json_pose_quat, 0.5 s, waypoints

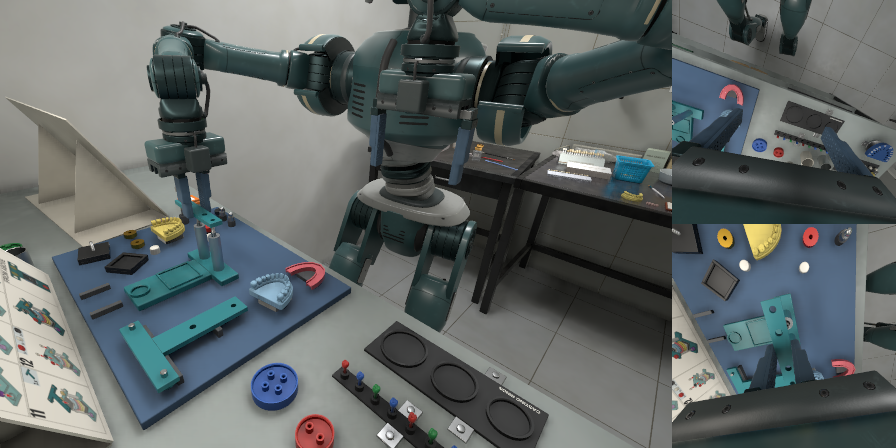R 465 -171 994, 1 0 -100, -99 12 -1, 21. L 316 155 1105, 0 0 -100, 0 100 0, 110. Base. Camera 759 342 1249, -72 -52 -46, -60 80 3
{"right": {"position": [0.465, -0.171, 0.994], "rotation": [0.002, -0.662, 0.750, -0.004], "gripper": 0.021}, "left": {"position": [0.316, 0.155, 1.105], "rotation": [0.000, 0.000, -1.000, 0.001], "gripper": 0.110}, "base": [0.000, 0.000, 0.000]}

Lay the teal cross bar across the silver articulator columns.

{"right": {"position": [0.457, -0.167, 0.986], "rotation": [-0.001, -0.661, 0.750, -0.001], "gripper": 0.000}, "left": {"position": [0.317, 0.155, 1.105]}}
